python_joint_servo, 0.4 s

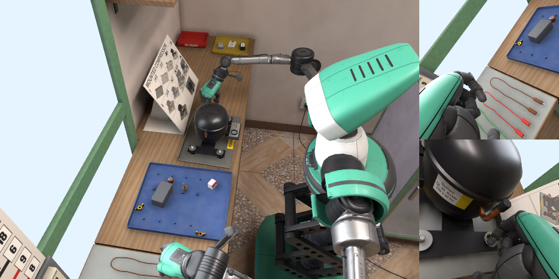R joints 83 80 -77 87 117 -62 -56, 521 -406 865, 0 0 -100, 60 80 0, 29, tips 15 16 124, 14 76 125, 6 44 74, -10 40 66, -21 39 59. L joints 108 90 -76 100 105 -74 -17, 488 416 1038, 2 0 -100, -87 49 -1, 27, tips 16 -18 106, 17 -76 107, 6 -43 74, -10 -40 66, -21 -39 59. Torso joints 191. Base. Camera 374 719 1848, 9 -68 -73, -99 -14 0
right.servo_j([1.454, 1.400, -1.339, 1.510, 2.047, -1.080, -0.972])
right.gripper.move(0.029)
right.move_thumb(0.015, 0.016, 0.124)
right.move_index(0.014, 0.076, 0.125)
right.move_middle(0.006, 0.044, 0.074)
right.move_ring(-0.010, 0.040, 0.066)
right.move_little(-0.021, 0.039, 0.059)
left.servo_j([1.886, 1.564, -1.331, 1.750, 1.832, -1.294, -0.304])
left.gripper.move(0.027)
left.move_thumb(0.016, -0.018, 0.106)
left.move_index(0.017, -0.076, 0.107)
left.move_middle(0.006, -0.043, 0.074)
left.move_ring(-0.010, -0.040, 0.066)
left.move_little(-0.021, -0.039, 0.059)
torso.move(0.191)
base.move(0.000, 0.000, 0.000)

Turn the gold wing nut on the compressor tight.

right.servo_j([1.458, 1.325, -1.331, 1.489, 2.006, -1.074, -0.918])
right.gripper.move(0.028)
right.move_thumb(0.016, 0.016, 0.124)
right.move_index(0.016, 0.075, 0.125)
right.move_ring(-0.010, 0.040, 0.065)
left.servo_j([1.885, 1.562, -1.331, 1.748, 1.832, -1.294, -0.305])
left.move_thumb(0.016, -0.017, 0.107)
left.move_index(0.017, -0.075, 0.107)
left.move_middle(0.006, -0.043, 0.073)
left.move_ring(-0.010, -0.040, 0.065)
left.move_little(-0.020, -0.039, 0.059)
